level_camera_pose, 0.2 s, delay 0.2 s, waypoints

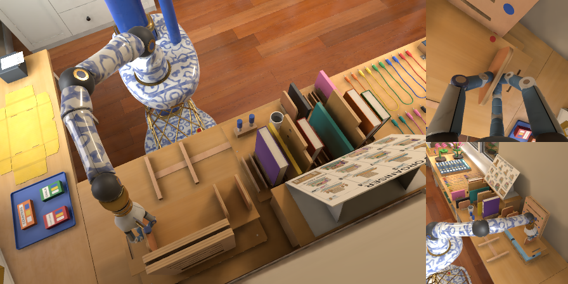R -306 935 123, 13 93 -34, -91 -2 -40, 4, tips 0 -15 144, 6 4 143, -6 4 142. Base. Camera 1129, -8 90 42, 100 9 0
R424734281513593466409498460004t500500500i500500500m500500500 B500500500

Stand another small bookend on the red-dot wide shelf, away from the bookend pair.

R423737281513593466409498460006t500525484i494483491m504485494
